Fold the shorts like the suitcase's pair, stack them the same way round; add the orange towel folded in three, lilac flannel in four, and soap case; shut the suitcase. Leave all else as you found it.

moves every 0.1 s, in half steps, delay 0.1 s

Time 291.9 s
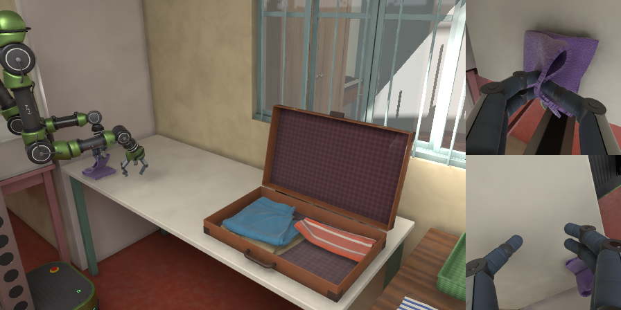C523 R375707690477595520408485465055t500463645i512536647m488536646e299649625 L316705736472593524571537440000t500506641i512491644m488491644e237646705

L465480527493500493500
L464486529494500494500
L464490529494500492500
L462494530494500492500
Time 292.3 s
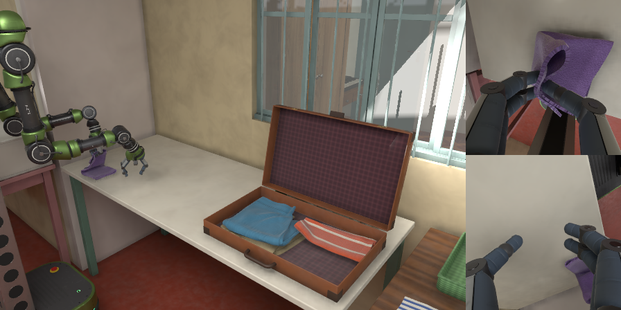C523 R375707690477595520408485465055t500463645i512536647m488536646e299649625 L310702741476595520572531438000t500506641i512491644m488491644e231647705

L462496530494500492500
L461498529493500493500
L462498530493500493500
L462498530493500493500
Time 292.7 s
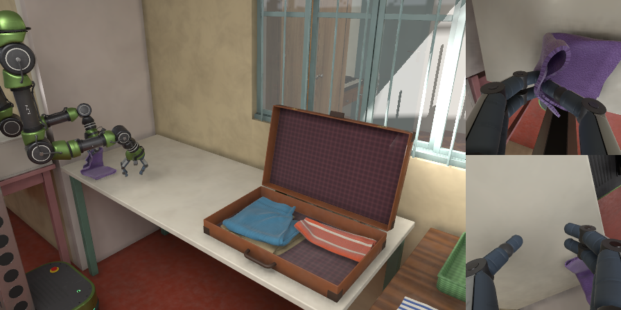C523 R375707690477595520408485465055t500463645i512536647m488536646e299649625 L304702746482597516574524437000t500506641i512491644m488491644e227648704

L464498529494500492500
L468498524496500493500
L476498519496500496500
L485500510
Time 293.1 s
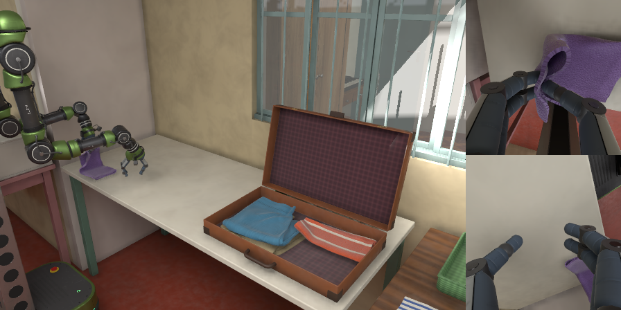C523 R375707690477595520408485465055t500463645i512536647m488536646e299649625 L298702752486598512575518436000t500506641i512491644m488491644e224648704

L493500504499500499500
L497500500
hold
hold
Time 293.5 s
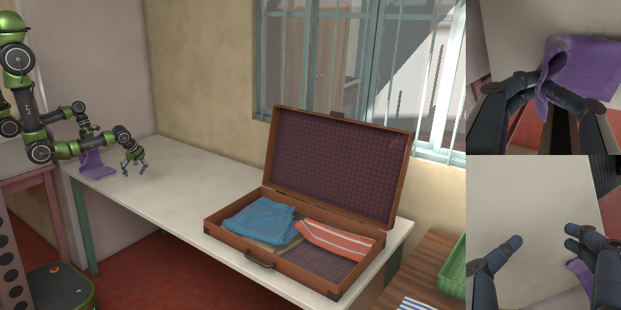C523 R375707690477595520408485465055t500463645i512536647m488536646e299649625 L297702752487599511575517436000t500506641i512491644m488491644e223648704

L499498499
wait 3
L504498493501500501500
L511498489504500504500
L518500481507500507500
L522502477509500508500
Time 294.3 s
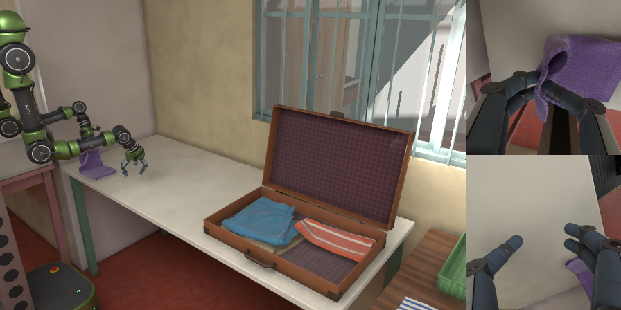C523 R375707690477595520408485465055t500463645i512536647m488536646e299649625 L299702751484598513574520436000t500506641i512491644m488491644e224648704

L525502474509500511500
L527502476509500511500
L528502474511500511500
L526504473511500511500
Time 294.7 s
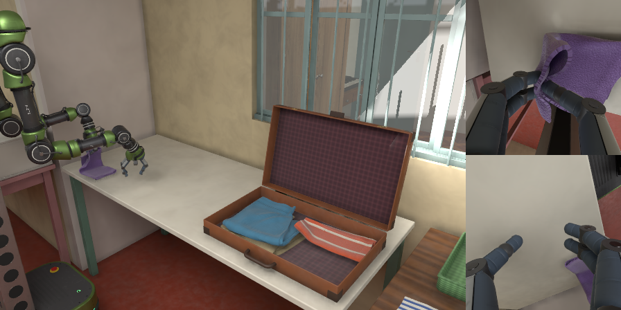C523 R375707690477595520408485465055t500463645i512536647m488536646e299649625 L304702747478596519573529438000t500506641i512491644m488491644e228647705

L527506473511500511500
L525508474510500510500
L524512476510500510500
L524514476511500511500
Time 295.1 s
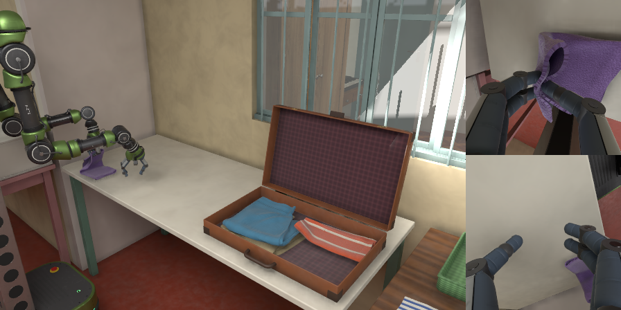C523 R375707690477595520408485465055t500463645i512536647m488536646e299649625 L308704742471592525570539440000t500506641i512491644m488491644e233647705

L524516478511500511500
L522518477511500511500
L521518478510502510500
L519520477510502510500
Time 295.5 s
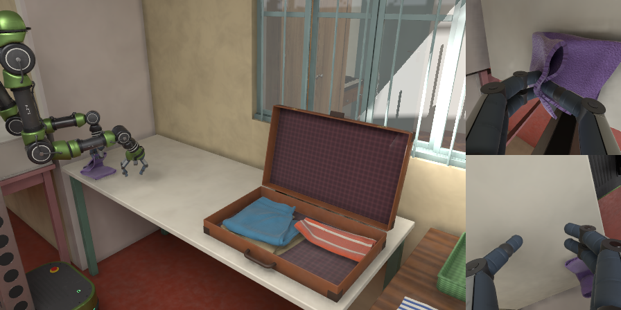C523 R375707690477595520408485465055t500463645i512536647m488536646e299649625 L313708738464587533567549444000t500505641i512491644m488491644e238645704

L521522478510500510500
L520522480511500511500
L520522480511500511500
L518524481513500510500
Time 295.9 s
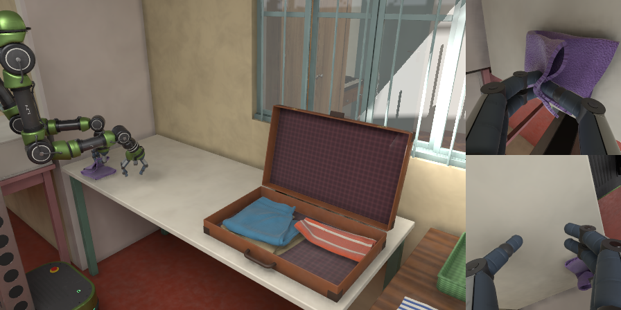C523 R375707690477595520408485465055t500463645i512536647m488536646e299649625 L316711735458582538563556447000t500505641i512491644m488491644e245643704

L518526481513500510500
L514528483511500511500
L514528486511500511500
L513530487510500510500
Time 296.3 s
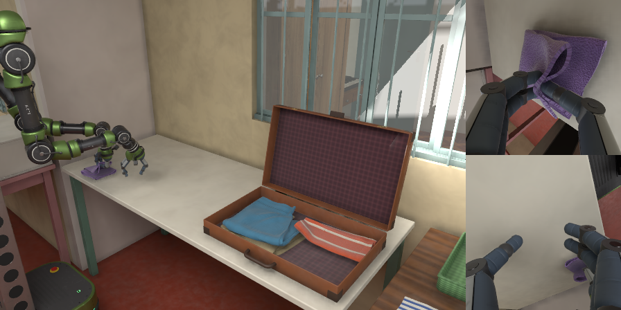C523 R375707690477595520408485465055t500463645i512536647m488536646e299649625 L320717732452575545558566452000t500505641i512491644m488491644e253640703

L510526490509502508500
L504520493506502506500
L501510496
hold
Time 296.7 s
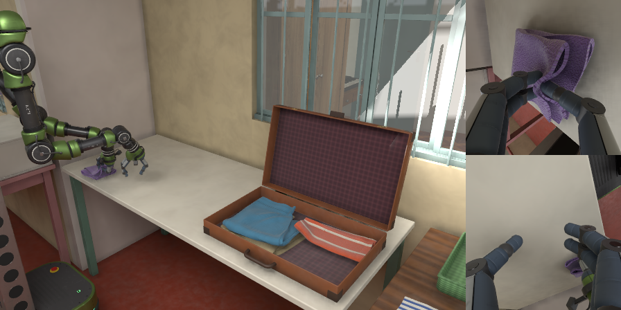C523 R375707690477595520408485465055t500463645i512536647m488536646e299649625 L321720731449572548556569454000t500505641i512491644m488491644e259637702

L497500500500500500500
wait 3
L499498499t500487493i500513494m500513494
L499498499500498500500t500502501i500500499m500500499
Lt500512504i500492502m500492502
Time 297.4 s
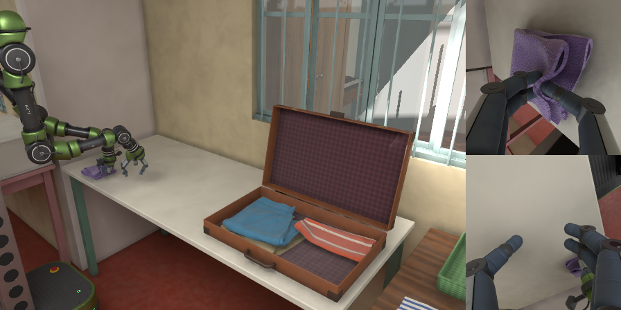C523 R375707690477595520408485465055t500463645i512536647m488536646e299649625 L321720731449572547556570455000t500507641i512489645m488489645e260637702

L499498499t500519505i500487502m500487502
Lt500515504i500491502m500491502
L500496497499500499500t500511501i500490501m500490501
L500496497t500504500i500496500m500496500
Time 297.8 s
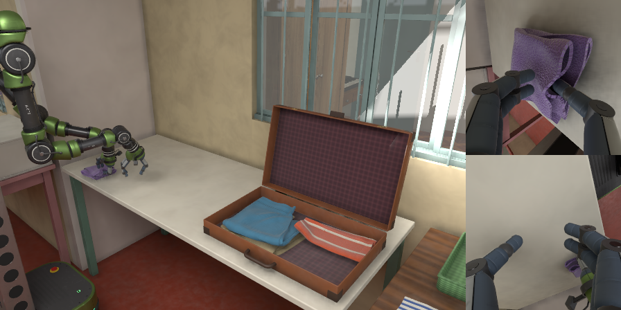C523 R375707690477595520408485465055t500463645i512536647m488536646e299649625 L322720731449572547556569455027t500523646i512479647m488479647e260636702

L504496496497500497500t500506500i500494500m500494500
L507496493496500496500t500506500
L511496489496500493500
L513496487496500493500t500504500
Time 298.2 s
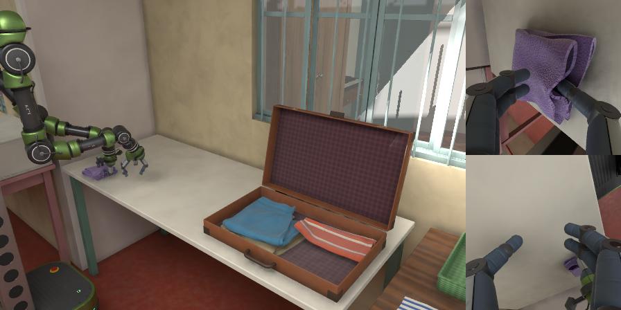C523 R375707690477595520408485465055t500463645i512536647m488536646e299649625 L323720729451575545558567453039t500529645i512473647m488473647e260637702

L513496487496500493500
L513494487493500493500
L514492486491500492500
L514490486491500489500
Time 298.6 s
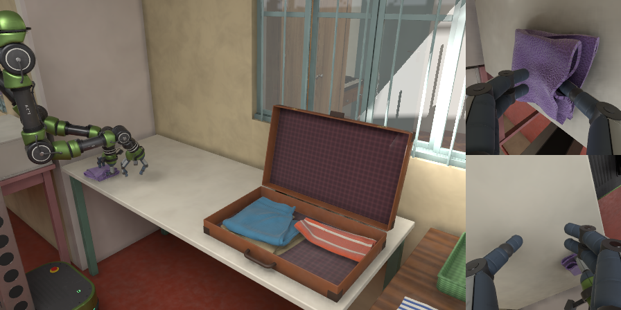C523 R375707690477595520408485465055t500463645i512536647m488536646e299649625 L326719727454578542561562450041t500531645i512473647m488473647e260637702

L514488486490500487500t500499500
L513486487490500487500m500499500
L511484491490500487500t500498500
L508482494491500489500
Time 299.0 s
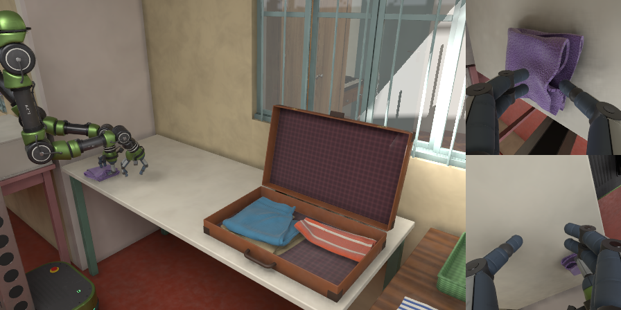C523 R375707690477595520408485465055t500463645i512536647m488536646e299649625 L329717724461584537565554447040t500529645i512473647m488472647e257638702

L507480496490500487500
L506476497490500487500
L504472499490500487500
L501470501490502490500
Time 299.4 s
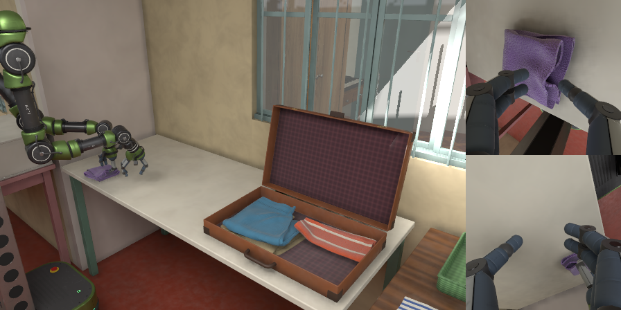C523 R375707690477595520408485465055t500463645i512536647m488536646e299649625 L331713724468589532569545443039t500529645i512473647m488472647e253640703

L501478501493502493500
L499488501496500496500
L497498500
hold
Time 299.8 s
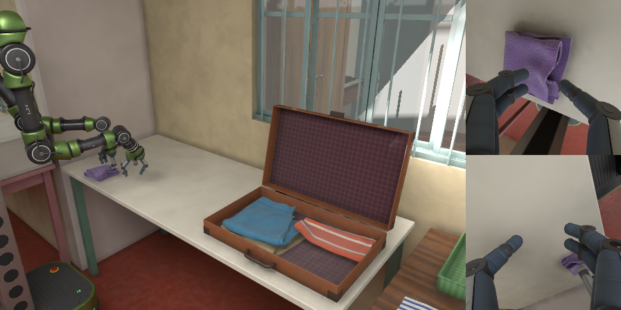C523 R375707690477595520408485465055t500463645i512536647m488536646e299649625 L331711724470591529570542442039t500529645i512473647m488472647e251641703

hold
R496496504 L489486506500498497500
R493494510499498499500t500501500i500499500 L478474512498496493500
R485492524496492499500t500504500i500497500m500497500 L458462523496492487500
R474492539491486497500t500501500i500499500m500500501 L444456532494490486500
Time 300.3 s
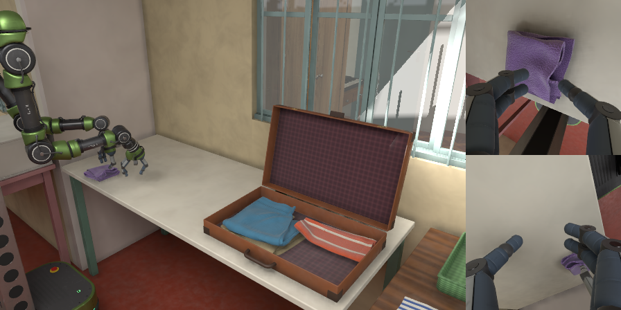C523 R375707691477595519408485464055t500464645i512535647m488536646e299649626 L329708725472592528572540443039t500529645i512473647m488472647e246643703

R460494553490480496500t500505500i500496500m500496500 L435456538494486486500
R447496563489478494500t500499500i500499500m500499500 L434462539496484490500
R440496567490478496500t500499500 L434470539497484492500
R439496569490480496500t500499500 L434474536496484493500
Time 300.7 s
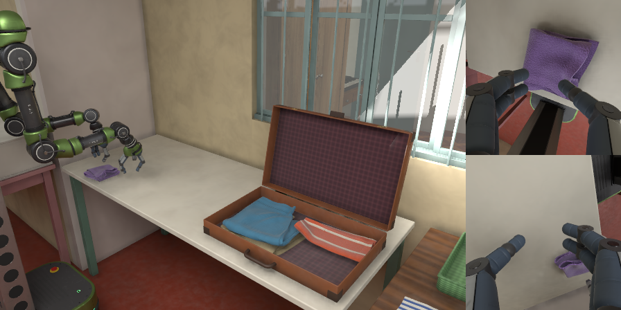C523 R367706700477597510412484454050t500466645i512533647m488533647e301649628 L318701732477595523580532448039t500529645i512473647m488472647e233647703

R439496566491482497500 L434476536496486493500
R437498565491484497500 L433476538497486494500
R436498566491482497500 L430478538497486494500
R436498566493482496500t500501500i500499500m500499500 L430478538498484493500
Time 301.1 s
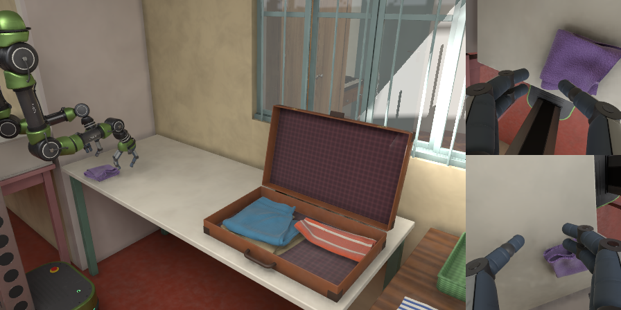C523 R357706712479598502418483446051t500466645i512533647m488533647e303648632 L307696739480596518585526455039t500529645i512473647m488472647e223648701

R434498565491482497500 L428480536498484493500
R436500563493482499500 L431482533498484493500
R436504563493482499500m500499500 L435484529499486496500
R434508562493482499500 L440486528499486496500
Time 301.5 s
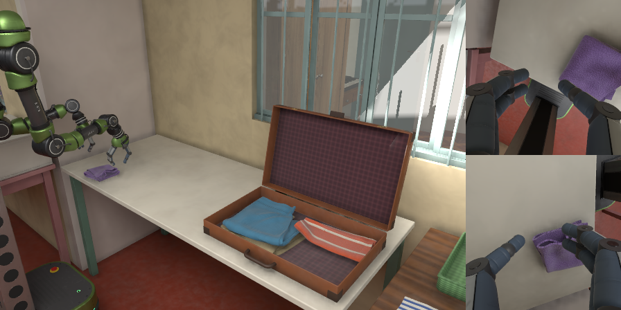C523 R345706724481598494424482437049t500466645i512532647m488533647e304647639 L294693745483597515591521463039t500529645i512473647m488472647e215649697

R436514560493482499500 L442486525500486497500
R437518559493482499500 L441486526501484496500
R440524556493482499500 L434488525500484494500
R445528547493484499500 L430488526500482494500
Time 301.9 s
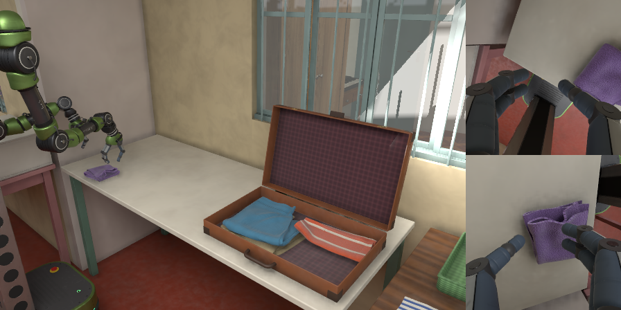C523 R332709736484598486433479429049t500466645i512532647m488532647e305645649 L282690751485598513595518473039t500529645i512473647m488472647e210649693

R458530535494488500500 L434490522500482494500
R473528522496492501500 L448492516501484496500
R489518509 L468496508
hold
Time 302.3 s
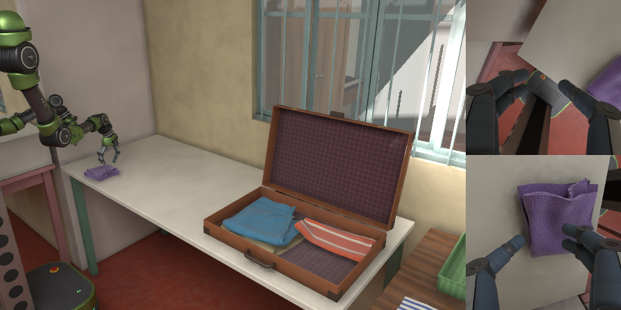C523 R327714741484597482437476426049t500466645i512532647m488532647e305643655 L273689754487599511597515482039t500529645i512473647m488472647e206648688

hold
hold
hold
R499504499
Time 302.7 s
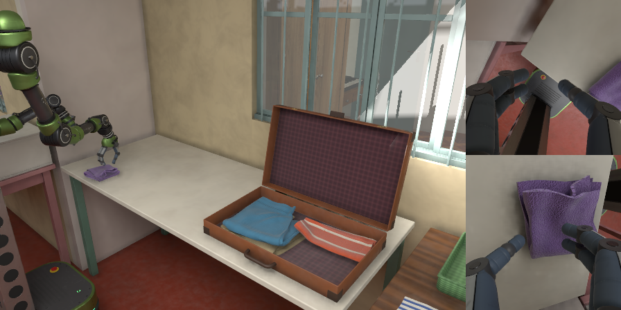C523 R327715741484597482437476426049t500466645i512532647m488532647e305643655 L272689754487598512597515482039t500529645i512473647m488472647e206648687

R500510500501500499500
R501520499
R501526499503500497500
R501530499
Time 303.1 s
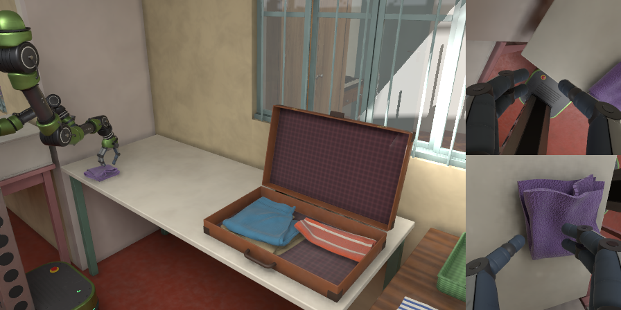C523 R327717742485597482437476426049t500466645i512532647m488532647e305643655 L272689754487598512597515482039t500529645i512473647m488472647e206648687

R500530497
R499526499
R499520499
hold
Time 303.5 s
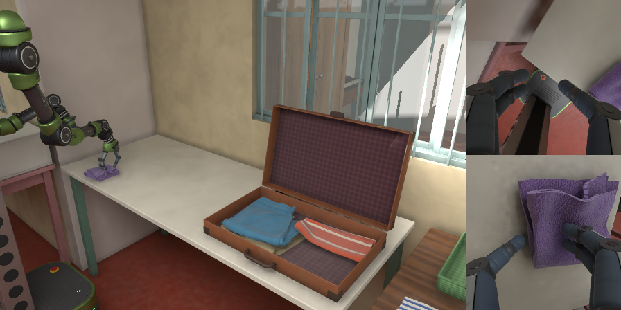C523 R327722742485597483437478426049t500466645i512532647m488532647e305643656 L272689754487598512597515482039t500529645i512473647m488472647e206648687

R500504497
hold
hold
hold
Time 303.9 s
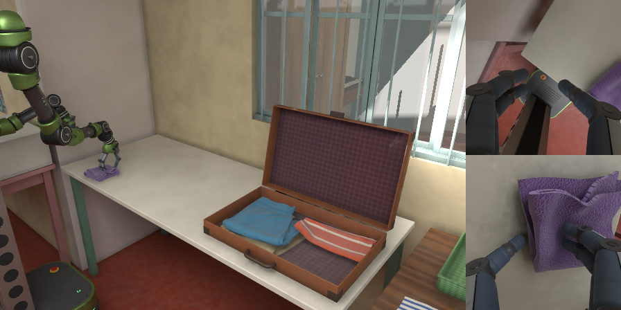C523 R327723741485597483437478426049t500466645i512532647m488532647e305643656 L272689754487598512597515482039t500529645i512473647m488472647e206648687

hold
R500500497
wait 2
R500500497
R500502497
R500504497i500499500
R500506497
R500506497
R500506497
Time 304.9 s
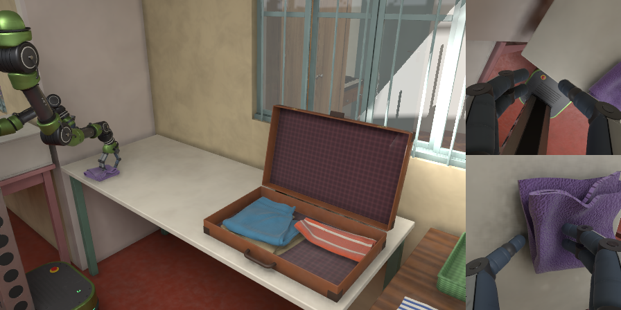C523 R327724742486598483437478426048t500467645i512532647m488532647e305643656 L272689754487598512597515482039t500529645i512473647m488472647e206648688

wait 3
R499504496m500499500
hold
Rt500498501
hold
hold
R499504496500500500500i500498500
R499506496501500499500t500498501
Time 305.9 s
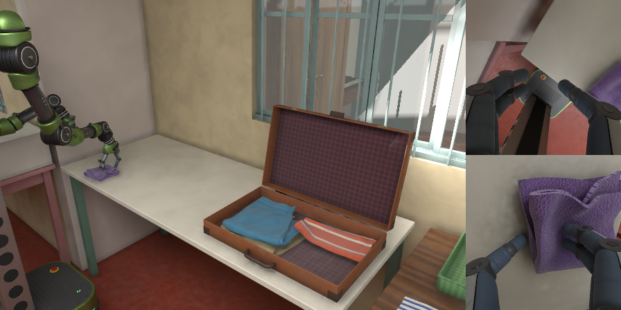C523 R327724742486598484437478426048t500468645i512532647m488532647e305643656 L272689754487598512597515482039t500529645i512473647m488472647e206648688

Rt500502500m500498500
R497506494t500508499i500494499m500493499
R496504493496498501500t500516495i500487497m500487497
R496504493t500526490i500478494m500479494
